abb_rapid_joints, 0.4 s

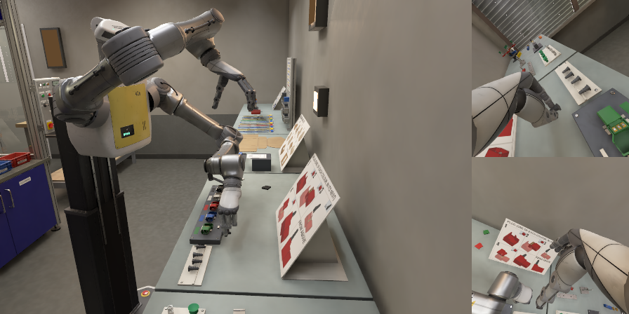R joints 101 47 -59 107 -104 99 -101, 541 -24 1334, 0 0 -100, 100 0 0, 104, tips 9 -10 133, 25 112 135, 7 113 135, -11 113 131. L joints 49 27 -71 105 49 -51 7, 528 -94 914, 2 -5 -100, -22 97 -5, 0, tips 17 -40 134, 17 -62 135, 7 -49 68, -12 -46 60. Torso joints 851. Base. Camera 878 -979 1475, -31 90 -30, 95 32 -3
T_ROB_R: MoveAbsJ [100.5,47.2,-58.9,107.0,-104.2,98.7,-101.3], vmax, fine, tool0;
T_ROB_R: g_MoveTo 103.7;
T_ROB_R: Set_thumb [8.8,-10.0,133.1];
T_ROB_R: Set_index [24.9,112.2,134.9];
T_ROB_R: Set_middle [6.5,112.7,135.3];
T_ROB_R: Set_ring [-11.4,113.1,131.4];
T_ROB_L: MoveAbsJ [49.0,26.7,-71.2,105.2,49.0,-50.9,7.1], vmax, fine, tool0;
T_ROB_L: g_MoveTo 0.0;
T_ROB_L: Set_thumb [16.7,-39.6,134.2];
T_ROB_L: Set_index [17.2,-62.3,135.0];
T_ROB_L: Set_middle [7.0,-48.7,67.9];
T_ROB_L: Set_ring [-11.6,-46.3,60.3];
Set_torso [850.6];
Set_base [0.0,0.0,0.0];

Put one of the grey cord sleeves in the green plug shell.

T_ROB_R: MoveAbsJ [100.5,47.2,-59.0,106.9,-104.2,98.7,-101.4], vmax, fine, tool0;
T_ROB_L: MoveAbsJ [42.9,36.4,-71.3,119.3,45.2,-53.0,9.6], vmax, fine, tool0;
T_ROB_L: Set_thumb [16.8,-46.7,132.1];
T_ROB_L: Set_index [18.6,-56.1,132.6];
T_ROB_L: Set_middle [7.0,-48.6,67.8];
T_ROB_L: Set_ring [-11.6,-46.4,60.2];
Set_base [0.0,0.1,0.0];
